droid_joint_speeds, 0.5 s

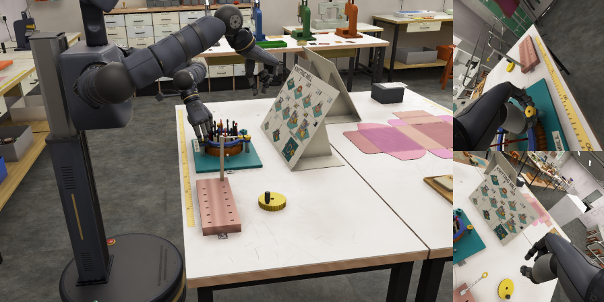R joints 129 68 -105 90 106 -74 -3, 546 -374 319, 0 0 -100, 91 42 0, 4, tips 15 33 125, 16 61 125, 6 43 74, -10 40 66, -21 39 59. L joints 75 12 -85 117 52 -71 28, 381 -124 77, 17 5 -98, -27 96 1, 16, tips 16 -31 124, 24 -62 126, 6 -63 125, -10 -40 63, -21 -39 57. Torso joints 633. Base. Camera 350 -1447 629, 8 91 -41, 99 -11 -3

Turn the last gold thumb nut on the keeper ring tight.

[0.00, 0.00, 0.00, 0.00, 0.00, 0.00, 0.00, 0.95, 0.000, 0.000, 0.000, 0.000, 0.000, 0.000, 0.000, 0.000, 0.000, 0.000, 0.000, 0.000, 0.000, 0.000, 0.000, 0.05, 0.06, 0.05, -0.41, 1.20, 0.31, -1.99, 0.99, -0.002, 0.000, 0.000, 0.000, 0.002, 0.000, 0.000, 0.000, 0.000, 0.000, -0.001, -0.010, -0.001, -0.001, -0.005, 0.000, 0.000, 0.000, 0.000]
